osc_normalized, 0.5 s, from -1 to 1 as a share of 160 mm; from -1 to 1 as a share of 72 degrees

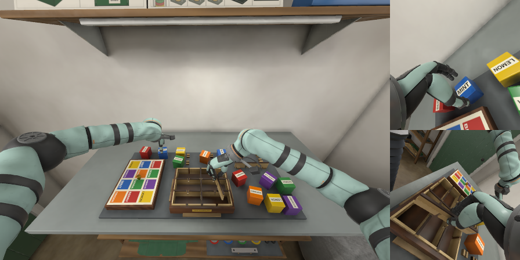R 481 -54 103, 0 5 -100, -2 100 5, 2, tips 11 30 104, 20 42 106, 5 46 105. L 666 213 82, 0 0 -100, -97 -25 0, 57, tips 12 -4 105, 20 -75 105, 5 -74 105. Base. Camera 158 6 540, 83 5 -56, 6 -100 -1

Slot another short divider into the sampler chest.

[-0.012, 0.011, -0.016, -0.003, -0.004, 0.017, 1.00, 0.000, 0.000, 0.000, 0.000, 0.000, 0.000, 0.000, 0.000, 0.000, 0.000, 0.000, 0.000, 0.000, 0.000, 0.000, -0.42, 0.000, 0.000, 0.000, 0.000, 0.000, 0.000, 0.000, 0.000, 0.000, 0.000, 0.000, 0.000]
